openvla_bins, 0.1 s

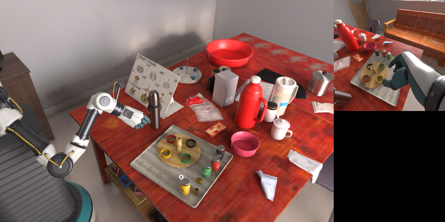R -109 41 1210, 32 30 90, 85 34 -41, 26, tips 15 18 124, 15 75 126, 6 43 74, -10 40 66, -22 39 60. Base. Camera 1124, 0 -77 -64

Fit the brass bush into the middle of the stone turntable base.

128 128 128 128 128 128 69 128 128 128 128 128 128 128 128 128 128 128 128 128 128 128 122 112 130
